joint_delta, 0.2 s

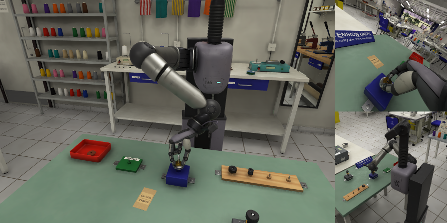R joints 107 31 51 112 65 93 1, 489 -154 73, 40 -3 -91, 1 -100 3, 9, tips 14 24 105, 13 53 105, 5 38 54, -8 36 48. Torso joints 816. Base. Camera 1029 -160 501, -91 -5 -42, -5 100 0

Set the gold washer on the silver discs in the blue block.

R501500500501501500499498t500500500i500500500m500500500r500500500 B500500500
